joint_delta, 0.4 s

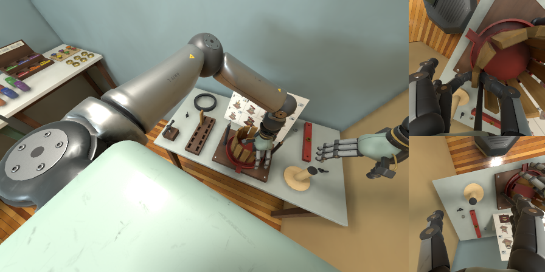R joints 131 44 -132 112 -69 22 62, 497 -275 370, -1 0 -100, 0 100 0, 126, tips 0 -75 145, 23 74 147, 0 74 147, -23 74 147. L joints 94 3 -118 84 -60 12 29, 497 -29 174, -8 -6 -99, 79 61 -10, 9, tips 0 13 145, 23 -77 145, 0 -14 147, -23 -78 145. Torso joints 846. Base. Camera 115 34 798, 45 28 -85, 52 -85 0

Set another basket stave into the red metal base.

R500500500501500500500500i500500500m500500500r500500500 L504502503504497502501515t500511500i500486493m500492498r500488494 B500500500
